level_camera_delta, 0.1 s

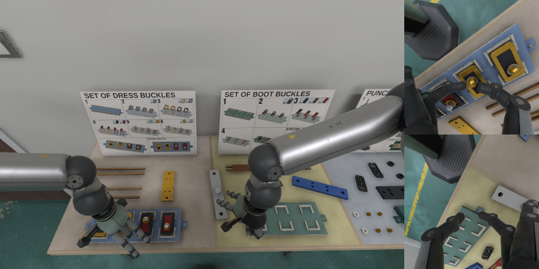R 132 637 188, -1 100 0, -58 -1 82, 25, tips 0 -22 145, 23 97 134, 0 21 147, -23 100 131. L -264 681 191, -1 100 1, -79 -1 61, 18, tips 0 19 130, 23 -103 129, 0 -17 131, -23 -99 132. Base. Head -3 49. Camera 718, 0 75 66, 100 0 0

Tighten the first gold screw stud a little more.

R500500500500500500501t500500500i500504496m500500500r500503497 L501501500500500500501t500499500i500501501m500500500r500498498 B500500500
